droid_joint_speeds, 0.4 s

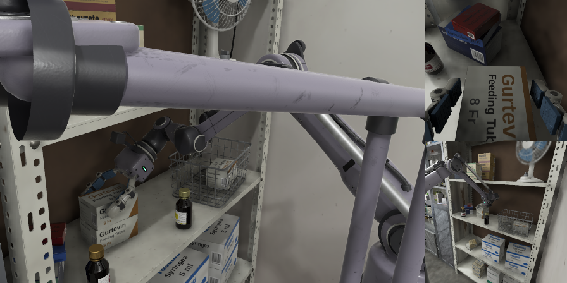R joints -1 55 128 55 94 87, 564 205 97, -8 82 -57, 99 10 0, 88. Camera -124 511 500, 69 -64 -33, -67 -74 4

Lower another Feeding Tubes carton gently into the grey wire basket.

[-0.03, 0.00, 0.01, 0.00, -0.02, 0.02, 0.17]
